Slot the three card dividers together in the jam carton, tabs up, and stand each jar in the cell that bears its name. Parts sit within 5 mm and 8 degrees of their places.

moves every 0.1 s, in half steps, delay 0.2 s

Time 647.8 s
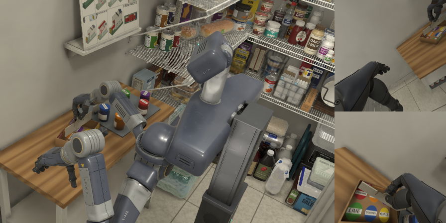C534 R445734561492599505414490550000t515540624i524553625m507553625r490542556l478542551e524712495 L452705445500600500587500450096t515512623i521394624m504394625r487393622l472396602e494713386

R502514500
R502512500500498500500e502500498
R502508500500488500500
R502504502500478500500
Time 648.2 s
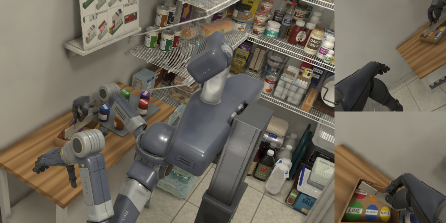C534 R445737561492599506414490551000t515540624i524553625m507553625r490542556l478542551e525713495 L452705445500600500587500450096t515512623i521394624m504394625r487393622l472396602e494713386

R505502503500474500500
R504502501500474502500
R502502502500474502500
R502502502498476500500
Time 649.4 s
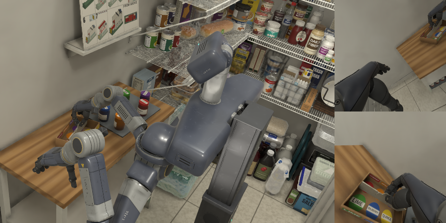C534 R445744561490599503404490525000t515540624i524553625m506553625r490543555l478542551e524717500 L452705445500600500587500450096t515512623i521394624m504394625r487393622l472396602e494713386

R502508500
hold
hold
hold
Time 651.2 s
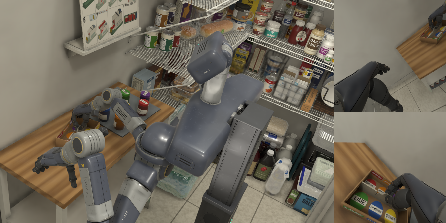C534 R445749562492600500403492523001t515537625i524553626m506553625r490543555l478542551e524717502 L452705445500600500587500450096t515512623i521394624m504394625r487393622l472396602e494713386

Rt500493500i500509500m500508500r500499502l500499501
Rt500495500r500498506l501498505
Rm500505500r500499504l501499504
Rr500498504l501498504
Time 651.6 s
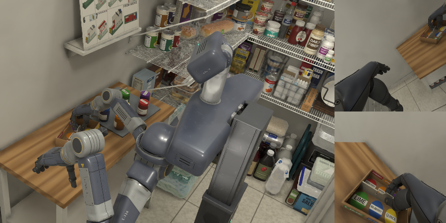C534 R445749562492600500403492523014t515532625i524561625m506561625r490542558l478540552e524718502 L452705445500600500587500450096t515512623i521394624m504394625r487393622l472396602e494713386

Rr500499505l501499504
hold
Rr500501503l500501503
Rr500500502l500500501
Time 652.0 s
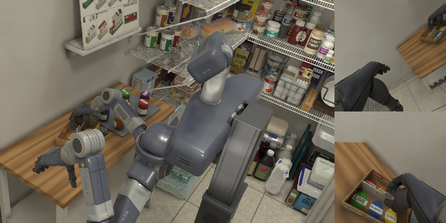C534 R445749562492600500403492523017t515531625i524563626m507563625r490540564l479539558e524718502 L452705445500600500587500450096t515512623i521394624m504394625r487393622l472396602e494713386

Rl500500501
hold
R502488500
R502472500
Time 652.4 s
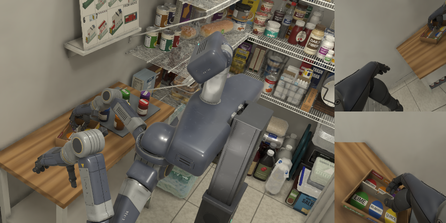C534 R445749562492600500403492523017t515531625i524563626m507563625r490540566l478539559e524718502 L452705445500600500587500450096t515512623i521394624m504394625r487393622l472396602e494713386

R506460507500502500500
R509454521500504500500
R514460544500508500500e472474514
R521470569500512500500
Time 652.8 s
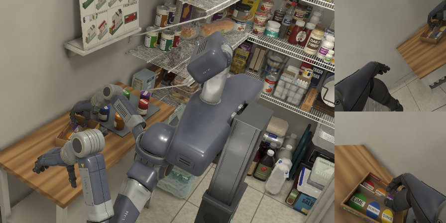C534 R445743563492600500403492524017t515531625i524563626m507563625r490540566l478539559e522716502 L452705445500600500587500450096t515512623i521394624m504394625r487393622l472396602e494713386

R526482591500514500500
R528492602502516500500
R529496604502516500500e473488555
R531498604500516502500e473484557
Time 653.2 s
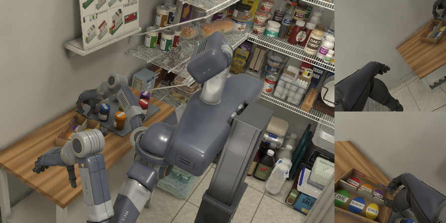C534 R450738582493600502406492534017t515531625i524563626m507563625r490540566l478539559e515711511 L452705445500600500587500450096t515512623i521394624m504394625r487393622l472396602e494713386

R531498604500518502500e477486562
R531500606502518500500e481488565
R528498600502516500500e483486565
R526500591502512502500e489488562
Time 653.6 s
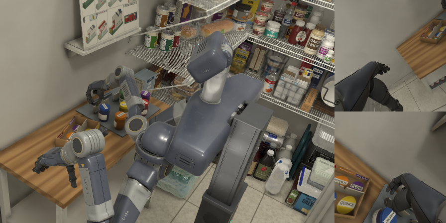C534 R455738602492600503411492544017t515531625i524563626m507563625r490540566l478539559e511709521 L452705445500600500587500450096t515512623i521394624m504394625r487393622l472396602e495713386

R521504569502508502500
R514508544500506502500
R509510521500504500500
R506506507
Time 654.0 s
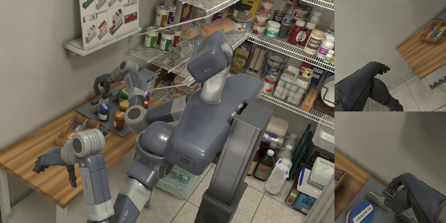C534 R460739620492600504415491552017t515531625i524563626m507563625r490540566l478539559e508706535 L452705445500600500587500450096t515512623i521394624m504394625r487393622l472396602e495713386

hold
hold
hold
hold
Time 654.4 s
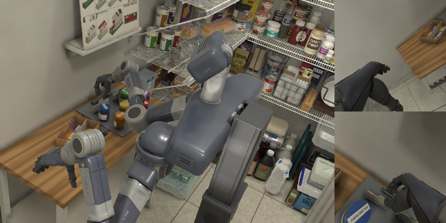C534 R460740621493600504415492552017t515531625i524563626m507563625r490540566l478539559e508707536 L452705445500600500587500450096t515512623i521394624m504394625r487393622l472396602e495713386

hold
hold
R502516500
R500530500
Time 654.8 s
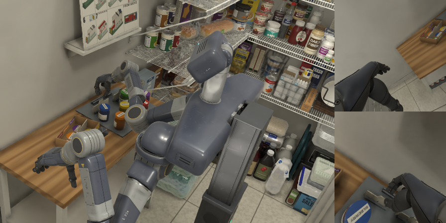C534 R460740621493600504415492552017t515531625i524563626m507563625r490540566l478539559e508707536 L452705445500600500587500450096t515512623i521394624m504394625r487393622l472396602e495713386

R500532500
R504526499
R504514499500500502500
hold
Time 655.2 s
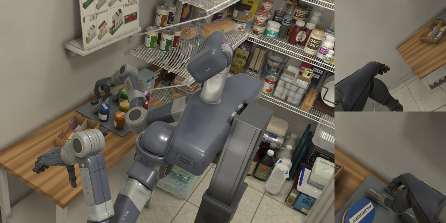C534 R460746621493600504415492552017t515531625i524563626m507563625r490540566l478539559e510710535 L452705445500600500587500450096t515512623i521394624m504394625r487393622l472396602e495713386

hold
hold
R502500502
hold
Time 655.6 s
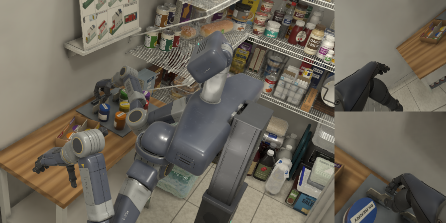C534 R460746621492600505415491552017t515531625i524563626m507563625r490540566l478539559e510710535 L452705445500600500587500450096t515512623i521394624m504394625r487393622l472396602e495713386

hold
hold
hold
Rt500505500i500495500m500496500
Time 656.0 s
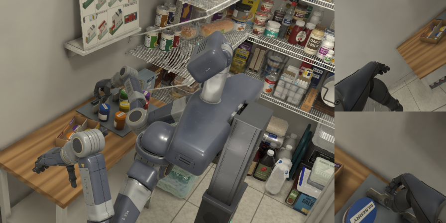C534 R460747621492600505415491552017t515531625i524563626m507563625r490540566l478539559e510710535 L452705445500600500587500450096t515512623i521394624m504394625r487393622l472396602e495713386

Rt500506500m500495500
Rt500506500i500494500m500495500
Rt500506500i500494500m500495500
Rt500505500i500494500m500495500
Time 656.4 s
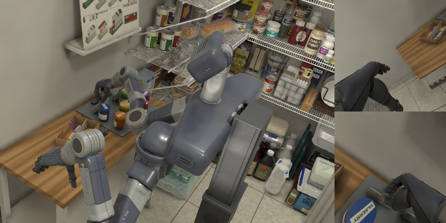C534 R460747621492600505415491552008t515536625i524559626m507559625r490540566l478539559e510710535 L452705445500600500587500450096t515512623i521394624m504394625r487393622l472396602e495713386

Rt500506500i500494500m500495500
Rt500503499i499498499m500497500
Rt501508497i499496498m499498499r500500499
Rt501514495i498494497m499496497r500500497l501501498
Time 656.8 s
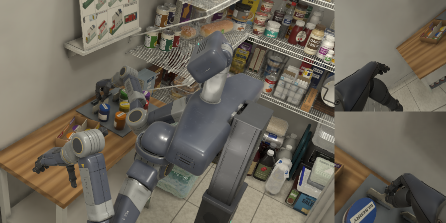C534 R460746621492600505415491552000t515539626i525554627m507554626r490540566l478539559e510710535 L452705445500600500587500450096t515512623i521394624m504394625r487393622l472396602e495713386

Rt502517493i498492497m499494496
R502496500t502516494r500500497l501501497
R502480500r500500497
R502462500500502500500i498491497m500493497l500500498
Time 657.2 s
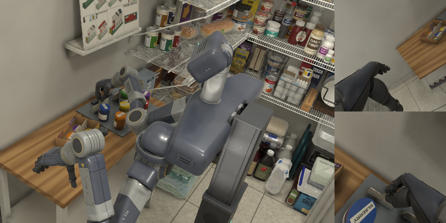C534 R460746621492600505415491552000t515541624i524554626m506554625r490540563l479540557e510710535 L452705445500600500587500450096t515512623i521394624m504394625r487393622l472396602e495713386

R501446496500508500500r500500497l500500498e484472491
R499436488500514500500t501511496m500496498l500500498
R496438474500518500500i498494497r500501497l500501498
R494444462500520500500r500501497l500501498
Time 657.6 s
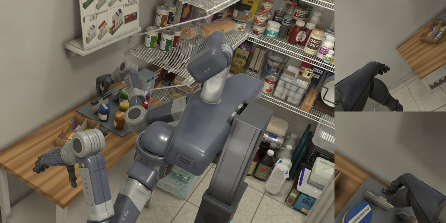C534 R460736619493600505418491557000t515545623i524552625m506552624r490540560l479540554e508705533 L452705445500600500587500450096t515512623i521394624m504394625r487393622l472396602e495713386

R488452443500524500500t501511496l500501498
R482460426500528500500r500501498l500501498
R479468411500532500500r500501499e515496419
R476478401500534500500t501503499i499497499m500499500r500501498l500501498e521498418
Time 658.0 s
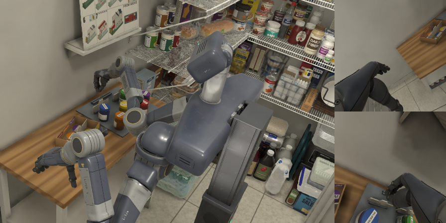C534 R457725608493600506430491571000t515545623i523552625m506552624r490541557l478541552e508704521 L452705445500600500587500450096t515512623i521394624m504394625r487393622l472396602e495713386

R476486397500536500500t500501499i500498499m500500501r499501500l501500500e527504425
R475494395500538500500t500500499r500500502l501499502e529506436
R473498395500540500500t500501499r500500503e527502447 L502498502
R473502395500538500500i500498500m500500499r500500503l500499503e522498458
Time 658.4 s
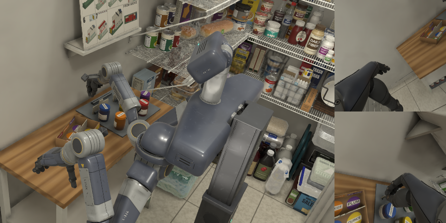C534 R451722585495600508451490587000t515544623i524552625m506553625r490542556l478542551e514704504 L452705444500600500587500450096t515512623i521394624m504394625r487393622l472396602e494713386

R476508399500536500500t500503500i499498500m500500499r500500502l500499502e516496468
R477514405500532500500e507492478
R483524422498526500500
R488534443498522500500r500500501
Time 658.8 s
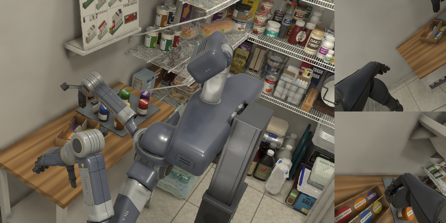C534 R445724563498599510476490596000t515544624i524552626m506553625r490542560l478540554e518704497 L452705444500600500587500450096t515512623i521394624m504394625r487393622l472396602e494713386

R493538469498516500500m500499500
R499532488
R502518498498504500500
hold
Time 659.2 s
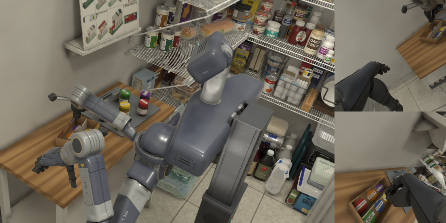C534 R443731554499600510487490599000t515544624i524552626m506553625r490542560l478540554e518704496 L452705444500600500587500450096t515512623i521394624m504394625r487393622l472396602e494713386

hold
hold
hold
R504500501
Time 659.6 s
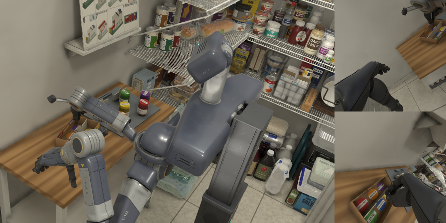C534 R443732554499600509488491599000t515544624i524552626m506553625r490542560l478540554e518705496 L452705445500600500587500450096t515512623i521394624m504394625r487393622l472396602e494713386

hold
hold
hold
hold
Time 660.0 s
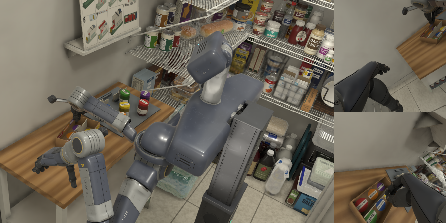C534 R443732554499600509488491599000t515544624i524552626m506553625r490542560l478540554e518705496 L452705445500600500587500450096t515512623i521394624m504394625r487393622l472396602e494713386

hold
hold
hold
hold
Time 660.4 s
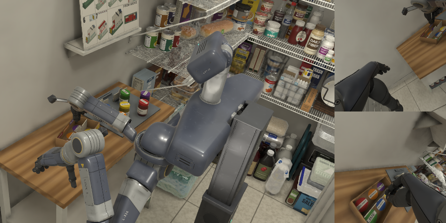C534 R443732554499600509488491599000t515544624i524552626m506553625r490542560l478540554e518705496 L452705445500600500587500450096t515512623i521394624m504394625r487393622l472396602e494713386

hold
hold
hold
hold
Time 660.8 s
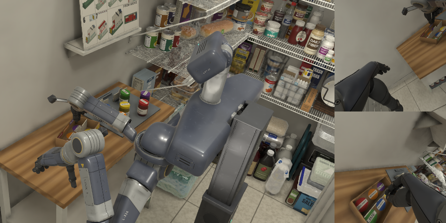C534 R443732554499600509488491599000t515544624i524552626m506553625r490542560l478540554e518705496 L452705445500600500587500450096t515512623i521394624m504394625r487393622l472396602e494713386

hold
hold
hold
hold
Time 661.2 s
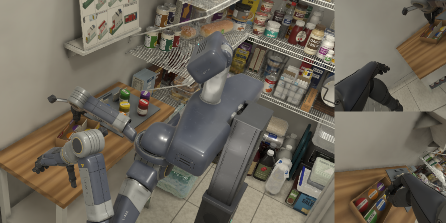C534 R443732554499600509488491599000t515544624i524552626m506553625r490542560l478540554e518705496 L452705445500600500587500450096t515512623i521394624m504394625r487393622l472396602e494713386

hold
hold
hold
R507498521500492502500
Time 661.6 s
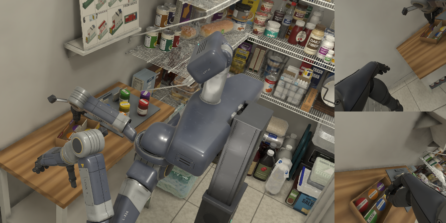C534 R443732554499600509488491599000t515544624i524552626m506553625r490542560l478540554e518705496 L452705445500600500587500450096t515512623i521394624m504394625r487393622l472396602e494713386

R514498546500484502500t500499500i500500499m500502500r500499501l501500502
R522500573500476500500t500492500i500506500m500506500r500500502l500500503e504516509
R526500593500468500500t500488500i501511500m500509500r500500502l500500503e498514517
R530498600500464500500t500489500i500509500r500500502e493512524
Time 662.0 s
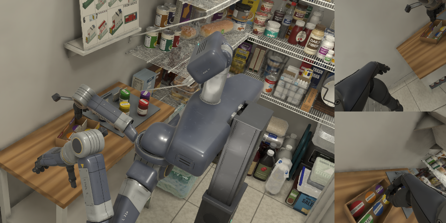C534 R445732563498600509478491597000t515542624i524554625m506555625r490541562l479540556e519708498 L452705444500600500587500450096t515512623i521394624m504394625r487393622l472396602e494713386

R529498598500462500500r500500502l500500502
R527498595500462500500r500500502
R526498593502462500500
R526498593502460500500r500499501l501499501
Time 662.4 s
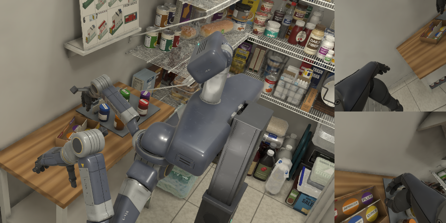C534 R450732582496600508455491589016t515532624i524562625m506562625r490541564l478540558e518709502 L452705445500600500587500450096t515512623i521394624m504394625r487393622l472396602e494713386

R529500594500460500500r500499501
R527500596500462500500e468484579
R527504596500462500500e472482588
R524514585500466502500r500500501e484490585
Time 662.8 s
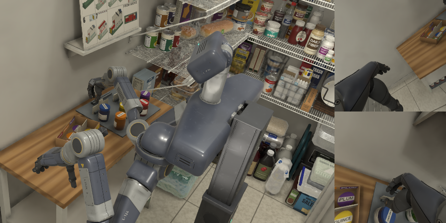C534 R455732602494600506431491572016t515531624i524563625m506562625r490541565l479539560e512709515 L452705445500600500587500450096t515512623i521394624m504394625r487393622l472396602e495713386

R521524569500472502500
R516530544500482500500
R509530521500490500500
R503518505
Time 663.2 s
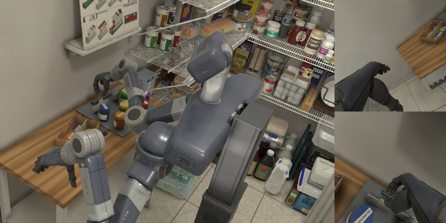C534 R459736619493600505417491555016t515531624i524563625m506562625r490540566l479539560e508706533 L452705445500600500587500450096t515512623i521394624m504394625r487393622l472396602e495713386

hold
hold
hold
R504512499
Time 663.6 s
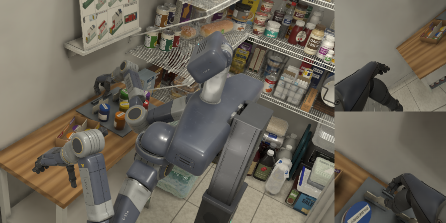C534 R460739621492600504415491552016t515531624i524563625m506562625r490540566l479539560e509708536 L452705444500600500587500450096t515512623i521394624m504394625r487393622l472396602e495713386

R504524499
R504526499
R502522502
R502520502
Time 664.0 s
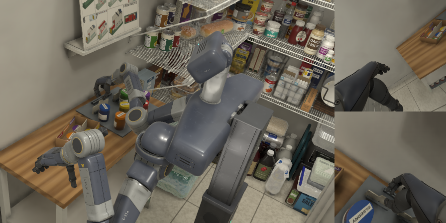C534 R460743620493600505415491552016t515531624i524563625m506562625r490540566l479539560e510710536 L452705445500600500587500450096t515512623i521394624m504394625r487393622l472396602e495713386

R504518501
hold
R502502500
hold
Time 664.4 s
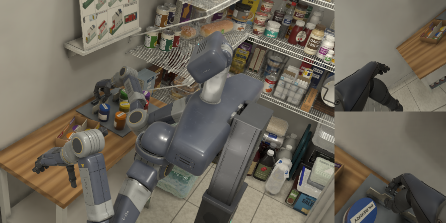C534 R460747621493600504415491552016t515531624i524563625m506562625r490540566l479539560e511712535 L452705445500600500587500450096t515512623i521394624m504394625r487393622l472396602e495713386

hold
Rt500503500i500497500m500496500
Rt500504500i500496500
Ri500496500m500496500
Rt500503500i500495500m500495500
Rt500503500i500496500
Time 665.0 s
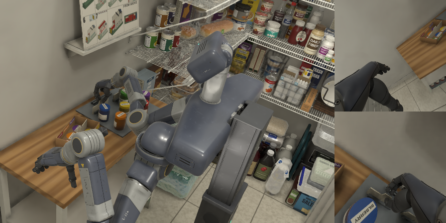C534 R460747621492600505415491552010t515534624i524560625m506559625r490540566l479539560e511712535 L452705445500600500587500450096t515512623i521394624m504394625r487393622l472396602e495713386

Rt500503500i500495500m500495500
Rt500503500i500495500m500495500
Rt500503500i500495500
Rt500502499i499499499m500499499
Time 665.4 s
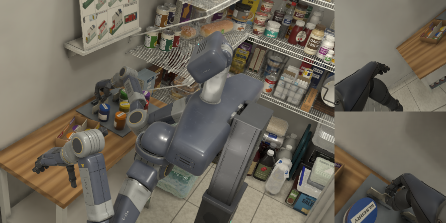C534 R460747621492600505415491552003t515537624i524555625m506554625r490540566l479539560e511712535 L452705445500600500587500450096t515512623i521394624m504394625r487393622l472396602e495713386

Rt501508497i499498498m500498498r500500498l500500498
Rt502513495i498496498m499496497r500500497l500500497
Rt502513495i499495498m499494497l501500497
R502496500t501512496i499494498r500500497l501501497
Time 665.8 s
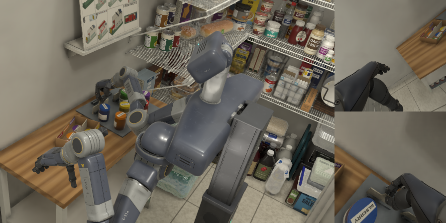C534 R460747621492600505415491552000t515538624i523553625m506553625r490540566l479539559e511712535 L452705445500600500587500450096t515512623i521394624m504394625r487393622l472396602e495713386

R502482500r500500497
R502466500l500500498e490482500
R502452498500504500500r500500497l500500498e487476495
R500446492500512500500e487476486
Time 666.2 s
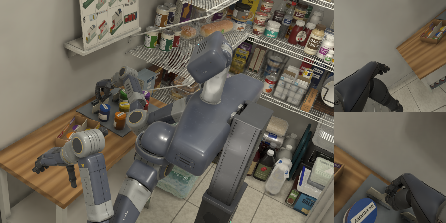C534 R460746620492600504415491552000t515539623i524553625m506553625r490540562l479540555e511711535 L452705445500600500587500450096t515512623i521394624m504394625r487393622l472396602e495713386

R498442480500518500500r500500497l500501498e488478474
R495442466500520500500e492482463
R492450455500520500500e496486454
R488460445500522500500r499501499l500501498e501490447
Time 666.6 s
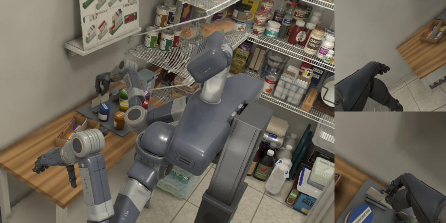C534 R459733617493600505421491560000t515539623i524553625m506553625r491540558l479540553e508705530 L452705445500600500587500450096t515512623i521394624m504394625r487393622l472396602e495713386

R486468435500524500500e507496439
R484476426500526500500e513500436
R479484414500530500500r500501499e520504432
R478490409500534500500e523504436
